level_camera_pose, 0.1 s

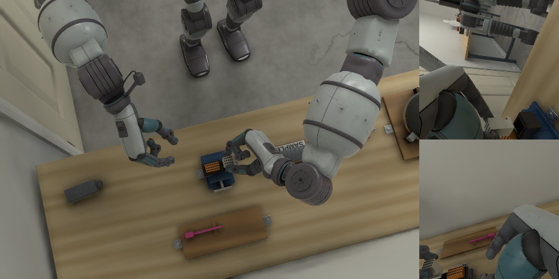R -97 1219 216, 70 71 -13, -18 0 -98, 14, tips 22 34 153, 23 82 155, 8 54 93. L 56 1239 196, -68 72 -15, 24 2 -97, 6, tips 21 -38 153, 24 -74 155, 9 -55 79. Base. Camera 1368, 0 98 19, 100 0 0
R476805304570571487482500402014t500500500i500500500m500500500 L514810299432572485524502403006t500500500i500500500m500500500 B500500500

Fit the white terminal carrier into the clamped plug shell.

L514810299432572485525503403000t501490497i501511497
